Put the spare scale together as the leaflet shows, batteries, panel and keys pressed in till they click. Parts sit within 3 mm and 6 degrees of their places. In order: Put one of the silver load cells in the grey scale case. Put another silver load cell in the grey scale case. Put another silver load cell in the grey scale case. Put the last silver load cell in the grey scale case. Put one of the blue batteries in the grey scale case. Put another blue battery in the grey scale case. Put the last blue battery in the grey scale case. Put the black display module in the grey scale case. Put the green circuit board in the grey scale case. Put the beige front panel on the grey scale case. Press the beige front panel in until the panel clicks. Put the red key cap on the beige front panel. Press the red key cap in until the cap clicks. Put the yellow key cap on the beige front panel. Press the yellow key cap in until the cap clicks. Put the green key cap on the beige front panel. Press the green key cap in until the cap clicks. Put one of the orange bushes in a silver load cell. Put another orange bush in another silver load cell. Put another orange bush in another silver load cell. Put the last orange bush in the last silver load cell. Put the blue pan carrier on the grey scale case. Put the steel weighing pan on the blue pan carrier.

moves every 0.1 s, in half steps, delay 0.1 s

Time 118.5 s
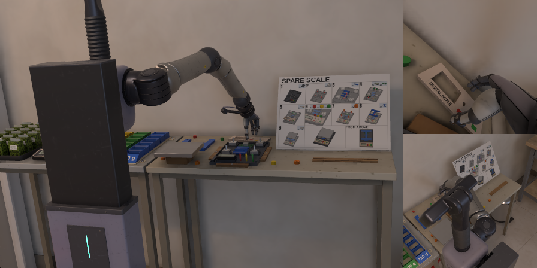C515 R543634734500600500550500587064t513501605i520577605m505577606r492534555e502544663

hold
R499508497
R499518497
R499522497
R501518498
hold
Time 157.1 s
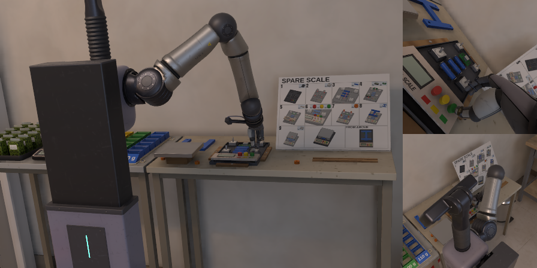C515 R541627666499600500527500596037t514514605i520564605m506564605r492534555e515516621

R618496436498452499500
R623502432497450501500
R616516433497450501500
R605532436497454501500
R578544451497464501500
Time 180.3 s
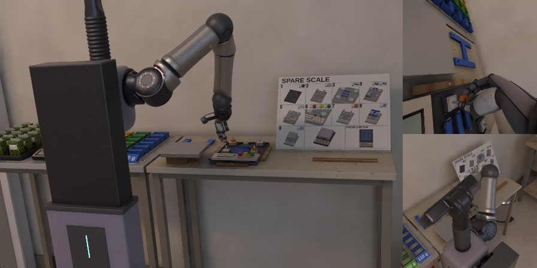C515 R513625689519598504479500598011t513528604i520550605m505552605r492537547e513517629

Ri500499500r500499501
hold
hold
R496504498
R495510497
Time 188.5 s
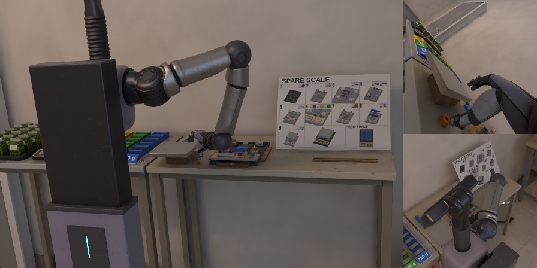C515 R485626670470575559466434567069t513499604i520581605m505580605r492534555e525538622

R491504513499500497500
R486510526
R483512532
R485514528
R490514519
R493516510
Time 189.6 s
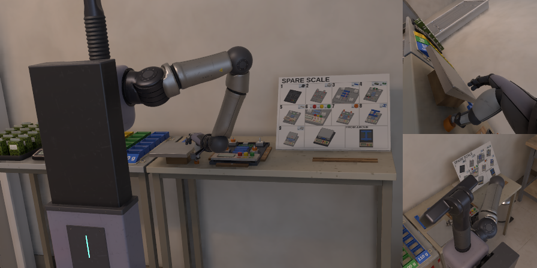C515 R482629676471575559466434567066t513502604i520581605m505580605r492534555e526542623

R505502516t500493500
R506502514
R504504514t500491499
hold
R502502505t500490498
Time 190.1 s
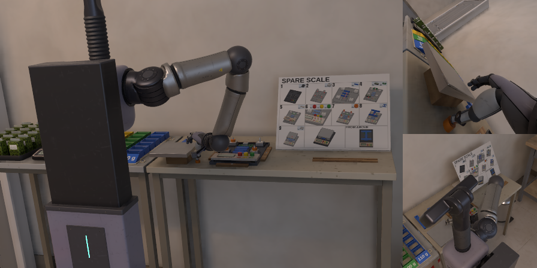C515 R483629678471575559465434567066t512502606i520581605m505580605r492534555e526542624

R502492501
R504482497t501489497e498482492
R502482496e499484490
Rt501494498
Rt500502501
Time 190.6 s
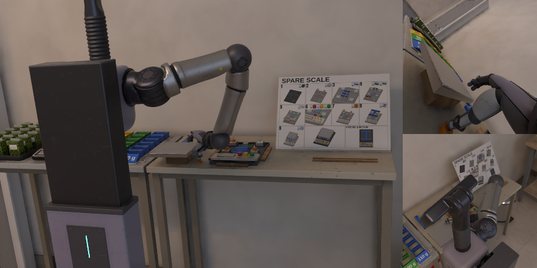C515 R484627679471576559465435567075t513493603i520581605m505580605r492534555e525540624

Rt500506501
hold
Rt500505501
R498496499497500501500t500505501i500496500m500496500
R501488498487502500500t500513500i500488500m500488500
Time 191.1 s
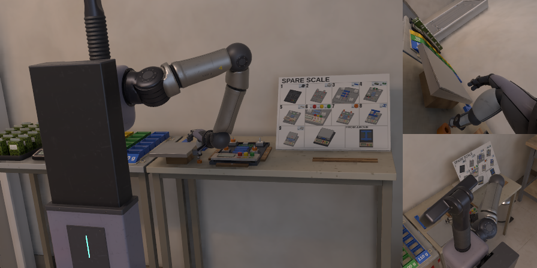C515 R484627678471575559466434567070t513497604i520581605m505580605r492534555e525540623

R505480496471506498500t500512500i500488500m500488500
R509478491461510497500t500511500i500488500m500488500
R513482489454512496500t500511500i500488500m500488500
R517488486454512496500t500501500i500499500m500499500
R518496487453512495500t501515498i499494499m500494498r500500499
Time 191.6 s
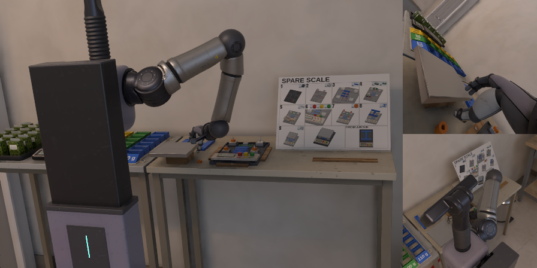C515 R485624676474586543468450581037t513513605i520563606m505563606r492534555e521529626

R516506488453512495500t500501500i500497500m500497500r500499500
R511516488453512495500t500504500i500495500r500500501
R506528489453512495500t500510498i500495499m500495499r500500499
R502538492454512496500t503531489i499485496m500486495r500500498
R497544496456510497500t500506499i500496499m500496499r500500499
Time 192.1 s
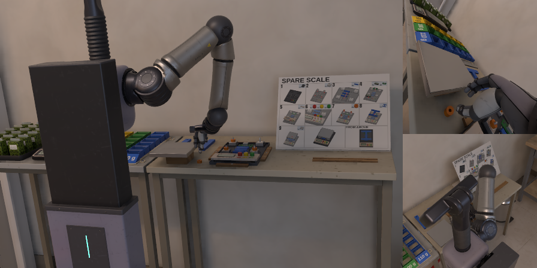C515 R488627673479596516474479594022t513523604i520558605m505558604r492534555e513518633

R494544499461510497500t499491502i500504501m500504502r500500501
R494534499471506498500m500508503
hold
hold
hold
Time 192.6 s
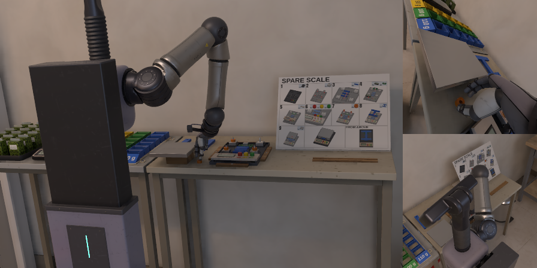C515 R488634672480598496479500598026t512520604i519559605m505559605r492534555e509519641

hold
hold
R496508498
R496516495
R496520495
R495516497
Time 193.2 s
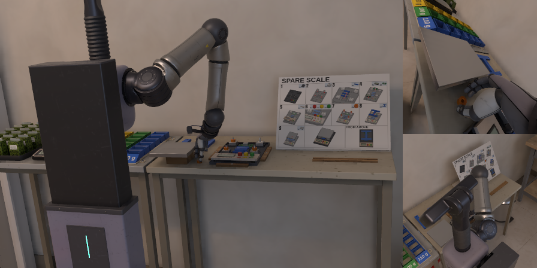C515 R488636672480598496479500598027t512519604i519559605m505559605r492534555e509520642

R496510498
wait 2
R498502499
hold
Rm500501501
Rt500505500i500497500m500497501
R498504499i500496500m500496501
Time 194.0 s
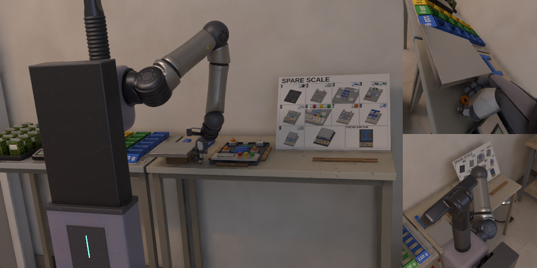C515 R487637672480598496479500598027t512519604i519559605m505558605r492534555e510522643

Rt500505500
Rt500504500i500496500m500495500
Rt500504500i500496500m500495500
Rt500499500i501500500m499500500
R499500497t500504499i500499500m500499500r500500499
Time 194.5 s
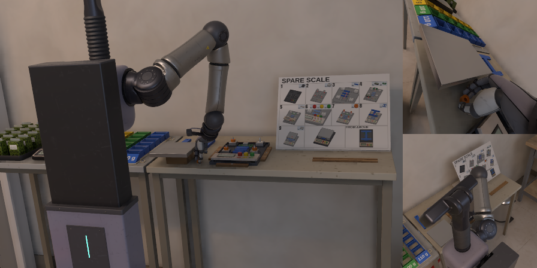C515 R487637672480598497479499598015t513526605i519553605m506554605r492534555e510522643

R504482497498502499500t501508497i500498499m500497499r500500498
R514460503498504499500t501512497i499495499m500494499
R538438518500510500500t500508498i499496499m500495499r500500497
R562430536500516500500t500504499i500498499
R592444552500522500500r500500498
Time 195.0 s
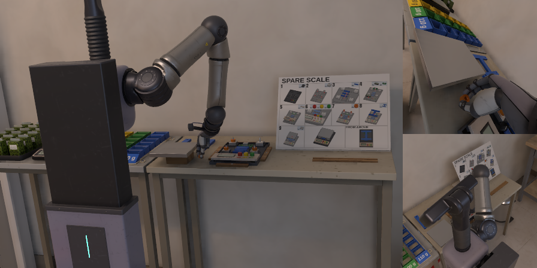C515 R491631673480598497482500598012t513528604i519552605m505554605r492534553e509518640

R611462564500528500500r500500498
R623480571500530500500t500506498r500500498
R626490574500532500500
R626494574500532500500r500500498
R626496574500532500500t500507498i499498500m499495498
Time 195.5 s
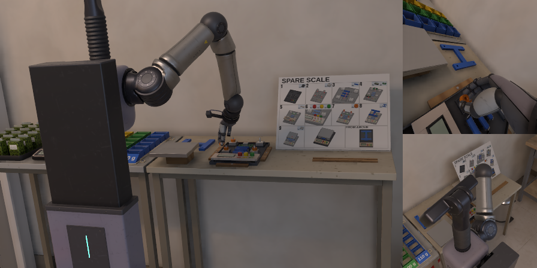C515 R513625686480598500500500600012t513528604i520552604m506553605r492534550e509515637

R626498574501532498500t500508498i499497500r500501498
R624498574501532498500t500509497m500494497
R620498572501530498500i500496499
R613498568500528500500r500501499e499562547
R594502557500524500500e502560538
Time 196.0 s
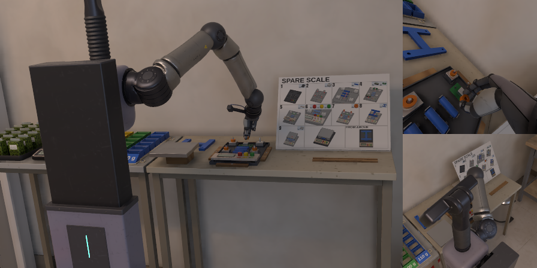C515 R537625700480598504521500598011t513528604i520552605m505553605r492535548e508523647

R569504544501520498500
R542504527501512498500
Rt500508498i499498499r500501499
Rt499506499i499499500m499496499
Rr500501500
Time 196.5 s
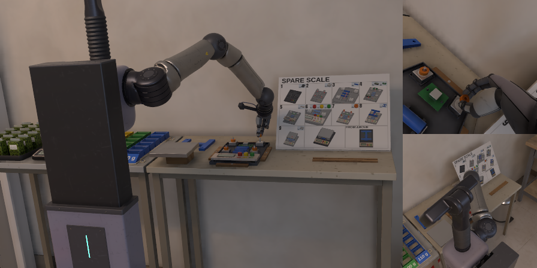C515 R549626707481598506531500595012t513528604i520551605m506553605r492536547e508532653

hold
Rt500506498m500495498r500500501
hold
hold
hold
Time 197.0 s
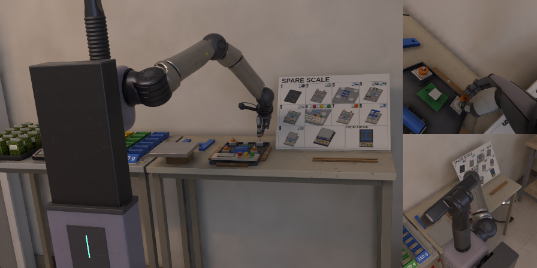C515 R549626707481598506531500595012t513528604i520552605m505553605r492536547e508532653

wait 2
R497500496
R497506494
R497514494
R498520495
R499522497
R498520499
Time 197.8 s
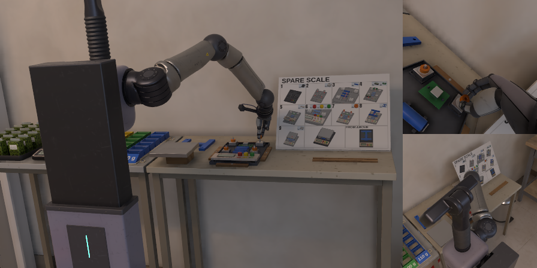C515 R549628707481598506531500595012t513528604i520552605m505553605r492536547e509533653

hold
R498506499
hold
hold
hold
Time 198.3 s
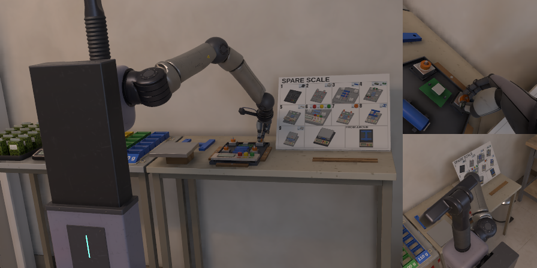C515 R549631707481598506531500595012t513528604i520552605m505553605r492536547e509535653

R498500499t500503500i500499500m500497499
R498502499t500501500i500499500m500499500
Rt500499500i500502500m500502500
R498498499t500497500i500503500m500503500
R498488499t500496500i500505500m500504500
R493480501t500491500i500508500m500508500r500499502
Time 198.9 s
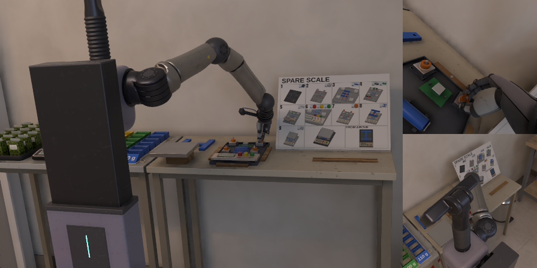C515 R549631707481598506531500595015t513526604i520554605m505555605r492536547e509536653

R473474508499500497500t500487500i500512500m500511500r500498505
R448474517498502495500r500498506
R417482528497502494500r500499505
R393488538498502492500r500499503e473452499
R376494545498502492500m500501500r500500502e475458500
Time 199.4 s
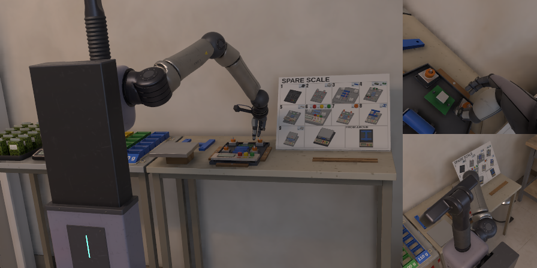C515 R543628709483598506531500595041t513513604i520566605m505566605r492534553e506530654

R369496545497502489500e460464515
R364498545496502491500r500500501e421468546
R363500544494502490500e380474572
R363498544494502490500e355482579
R364498545497502489500
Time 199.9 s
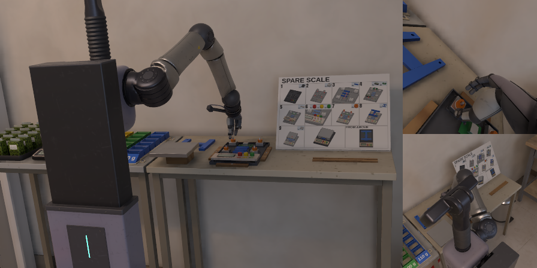C515 R519627718489599504533500595042t513512604i520567605m505567605r492534555e495523659

R367498544497502489500
R369502545497502489500
R374510544497502489500
R383522539498502492500
R411534530498502495500e414536520
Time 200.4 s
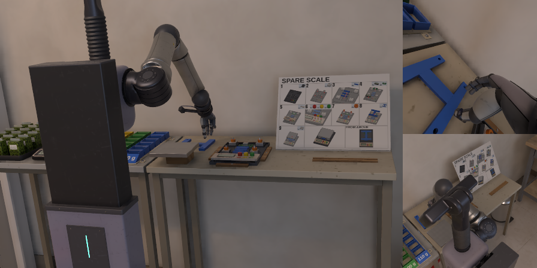C515 R494628727497600501534500594043t513512604i520567605m505567605r492534555e465522670

R442540519498502495500e450538516
R470532509e478528511
Re490516506
R496506500500500500500
hold
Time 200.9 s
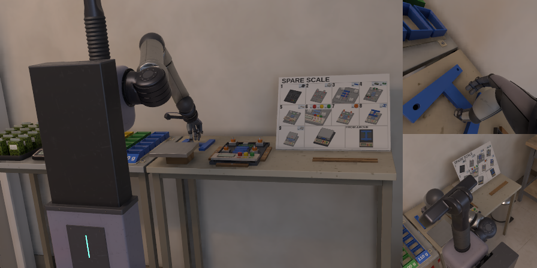C515 R482634731500600500535500594043t513512604i520567605m505567605r492534555e454528674

R498498499
hold
hold
Re512496499
Re526492498
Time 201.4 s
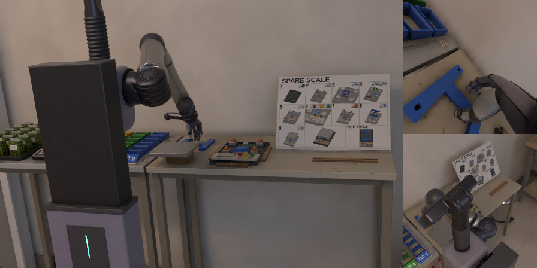C515 R482634731500600500535500594043t513512604i520567605m505567605r492534555e454528674

Re538490498
Re543490496
Re546492495
Re548492494
Re548494494
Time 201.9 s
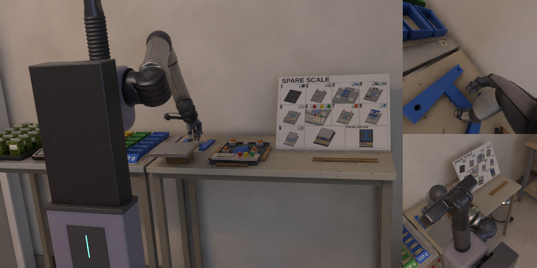C515 R482634731500600500535500594043t513512604i520567605m505567605r492534555e460527673

Re549496493
Re552498492
Re558500490
Re566504488
R501500498t500504500i500497500m500497500e569508485
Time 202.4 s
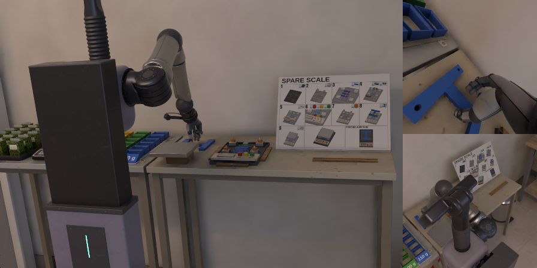C515 R482634731500600500535500594043t513512604i520567605m505567605r492534555e470526672

R502512496t500512500i500488500m500488500e562518490
R502524496500498500500t500512500
R501524498t500502500i500499500m500499500
R499518497t500506499i500497499m500498499r500500499
Rt501512497i499495498m500495498r500500497
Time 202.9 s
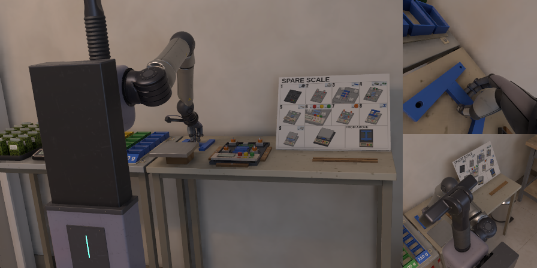C515 R482637731500600500534500594026t513520605i520559606m505559605r492534555e481529670

Rt501515496i499492498m500492498
hold
Rr500500498
Rr500500498
R500500500r500500498
R501482498500506500500r500500498
R507460495500514500500
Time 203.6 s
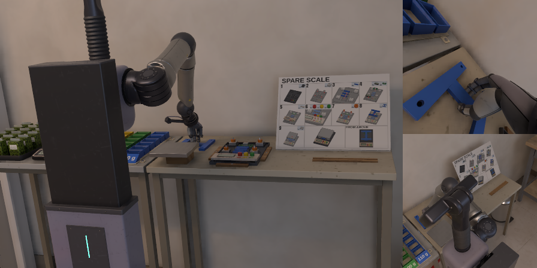C515 R482637731500600500534500594021t513523604i519557605m505557605r492534551e482530670

R517442486500526500500r500500498
R529436479501538498500
R541444470501546498500
R548456465501548498500r500501499
R554470463500550500500
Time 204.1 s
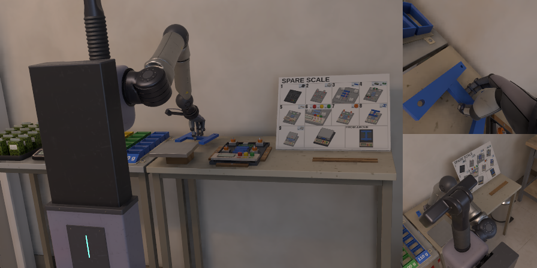C515 R486629728500600500550500587021t513523604i519557605m505557605r492534548e475522668

R555480461500550500500
R557488462500550500500e488490496
R556494460498550499500r500501499e500496496
R556498460498550499500
R557498458498550499500
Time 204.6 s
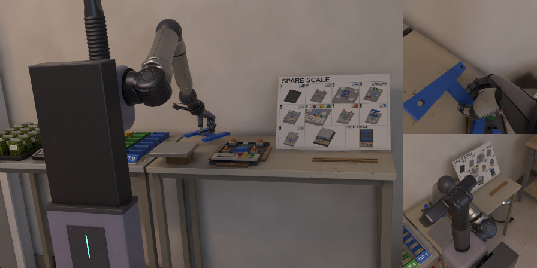C515 R497625721500600500576500565021t513523604i519557605m505557605r492535548e471518667

R558498461500550500500
R556498460500550500500
R558498461500552500500
R558498461500552500500
R556498460500550500500
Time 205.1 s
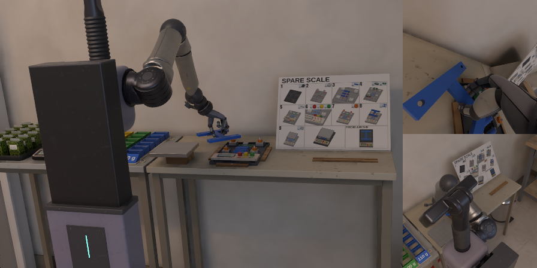C515 R509625713500600500593500536021t513523604i519557605m505557605r492536547e475518666

R554498459498550499500
R554498459498550499500
R556498460498550499500
R556500460500550500500
R556500460501550498500
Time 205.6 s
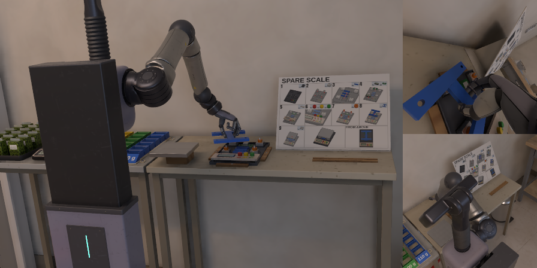C515 R520625706500600500600500502021t513523604i519557605m505557605r492536547e482519664

R552502462501548498500
R548504467501542498500e526518498
R534504475500530500500
hold
R506500494500508500500
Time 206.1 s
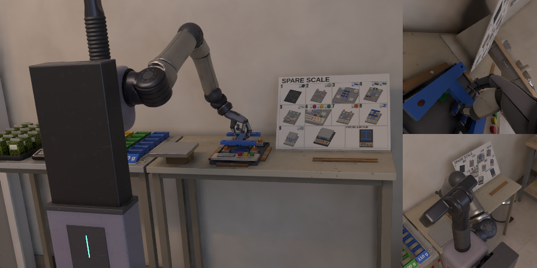C515 R530626699500600500596500472021t513523604i519557605m505557605r492536547e489522663

R499498497
hold
hold
R497500501496498498500
R497504501495498497500
R497510501495498497500
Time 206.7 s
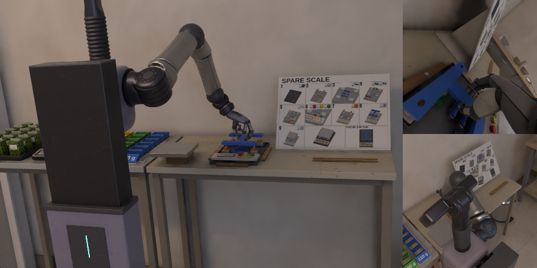C515 R531626698500600500595500469021t513523604i519557605m505557605r492536547e489523663

R497512501
R497510501i500494499m499493497
R498508499
hold
hold
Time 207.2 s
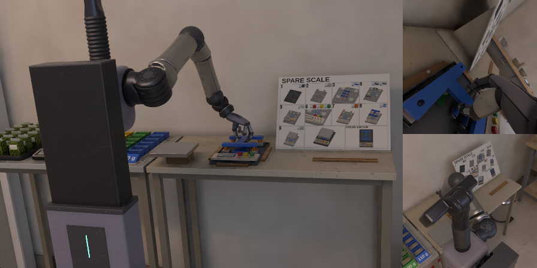C515 R531628698501600497595498470021t513523604i520557605m505557605r492536547e489525664

hold
hold
R498500499t500506499i500497499m500497499
R498502499t500501500i500499500m500499500
Rt500499500i500502500m500502500
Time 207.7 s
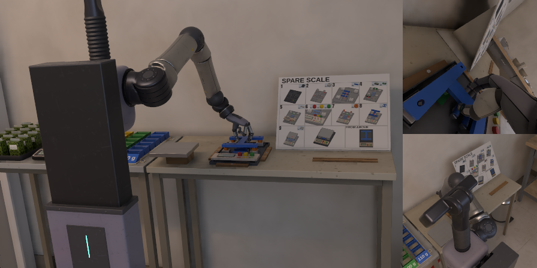C515 R531629698501600498595498470022t512522604i520557605m505557605r492536547e489526664

R498498499t500498500i500503500m500503500
R498488499t500497500i500504500m500503500
R496478500500498500500
R486468501497490510500r500499502
R471464503492482519500t500498500m500501500r500499504
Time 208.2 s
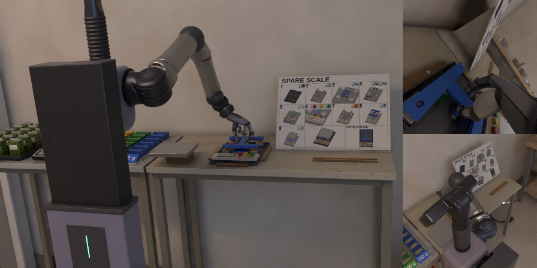C515 R531628698501600498595498470029t512519604i520561605m505560605r492536547e489525664

R459470505489476528500m500501500r500498505
R452480506488472535500m501501500r500499505
R446488507487468536500t500499500i500501500m501501500r500499505
R443494508487466536500
R443498508486466538500
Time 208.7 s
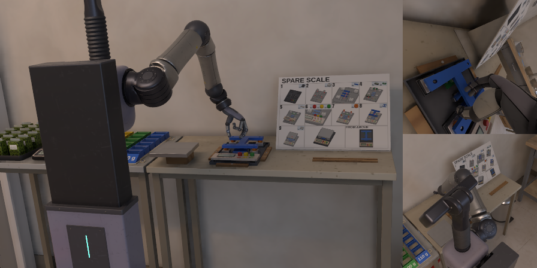C515 R523623699483598489598516486032t512517604i520562605m505562605r492534554e495521658

R443500508486468538500
R443500508486468538500
R443500508486468538500e526520489
R442500507488468539500
R442500507488468539500
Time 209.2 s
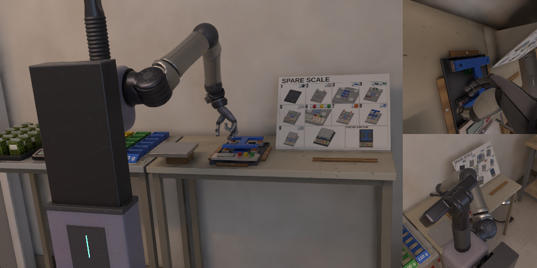C515 R512623700463589474592540505032t512517604i520562605m506562605r492533555e501523654

R442500507488468539500
R442500510487468536500
R442502510487468536500
R441502509487468536500
R441502509486468538500
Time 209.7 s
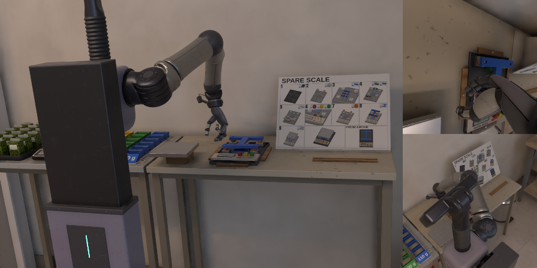C515 R500623702449575457576562519032t512517604i520562605m506562605r492533555e505529654

R442502507486468538500
R441502509486468538500
R439502508488468539500
R439502508488468539500
R439504508488468539500
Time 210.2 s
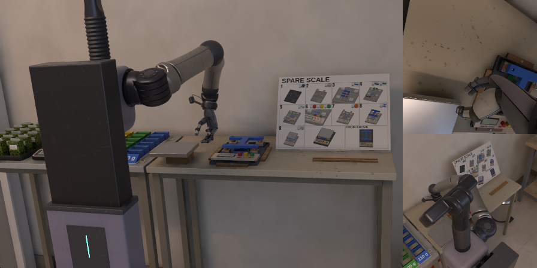C515 R489623703444556439552581527032t512517604i520562605m506562605r492533555e505538658

R439508508487468536500
R439514508487468536500
R447524506488470535500
R457532504490474531500e474576527
R472528501493482521500
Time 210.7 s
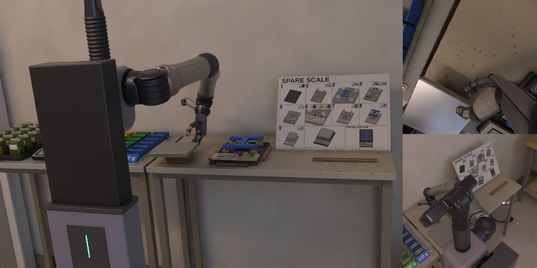C515 R478626704447536423524593527032t512517604i520562605m506562605r492533555e501549665

hold
hold
hold
hold
R487502482t501504500i500496500m500496500
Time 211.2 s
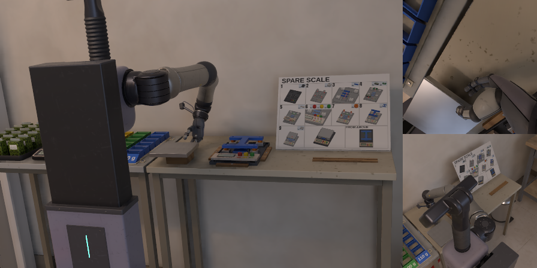C515 R475628704450531419516595526032t512517604i520562605m506562605r492533555e498556667

R478502465499500497500t501505500i500495500
R476502460m500496500
R480500466t500504500i500495500m500496500
R486500479t500503500i500495500m500496500
Rt500503500i500495500m500496500
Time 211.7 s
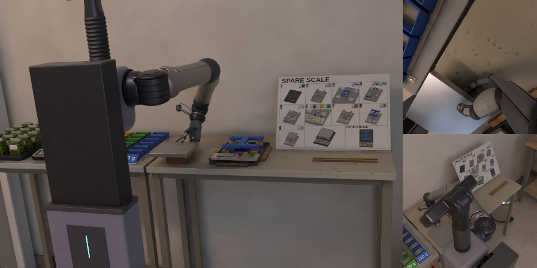C515 R472629699450531419517595526021t513523604i520556605m506557605r492533555e501554665

Rt500503500i500495500m500496500
Rt500503500i500495500m500496500
Rt500498500i500495500m500496500
Ri500495500m500495500
Ri500495500m500495500
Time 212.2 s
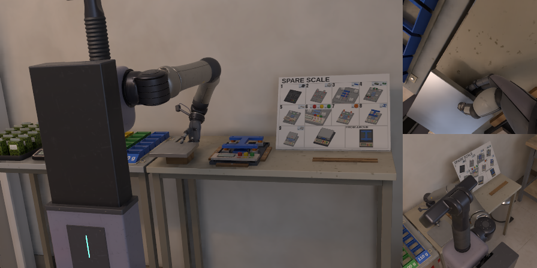C515 R472629698450531419517595526014t513524604i520549605m506551605r492533555e502553664

Ri500499500m500495500
Rm500495500
R496498498499500502500m500495500
R496494498494500508500t501512498i498493498m499496498
R496488495486500513500t503532487i496482493m498488492r500500498
